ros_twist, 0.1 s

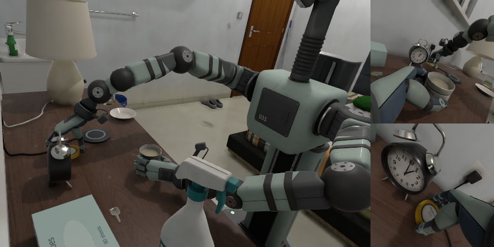R 732 -239 835, 1 10 -99, 98 -19 -1, 64, tips 13 3 106, 18 79 106, 3 82 105, -10 79 102. L 537 -89 853, -18 -94 -28, -97 21 -8, 55, tips 13 -6 105, 17 -74 105, 3 -73 105, -10 -72 102. Camera 837 438 1281, -55 -71 -44, -82 55 14

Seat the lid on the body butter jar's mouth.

right_twist: {linear: {x: 0.000, y: 0.000, z: 0.000}, angular: {x: 0.00, y: 0.00, z: 0.00}}
right_gripper: {position: 0.050}
right_thumb: {thumb_x: 0.000, thumb_y: 0.000, thumb_z: 0.000}
right_index: {index_x: 0.000, index_y: 0.000, index_z: 0.000}
right_middle: {middle_x: 0.000, middle_y: 0.000, middle_z: 0.000}
right_ring: {ring_x: 0.000, ring_y: 0.000, ring_z: 0.000}
left_twist: {linear: {x: 0.000, y: 0.000, z: 0.000}, angular: {x: 0.00, y: 0.00, z: 0.00}}
left_gripper: {position: 0.040}
left_thumb: {thumb_x: 0.000, thumb_y: 0.000, thumb_z: 0.000}
left_index: {index_x: 0.000, index_y: 0.000, index_z: 0.000}
left_middle: {middle_x: 0.000, middle_y: 0.000, middle_z: 0.000}
left_ring: {ring_x: 0.000, ring_y: 0.000, ring_z: 0.000}
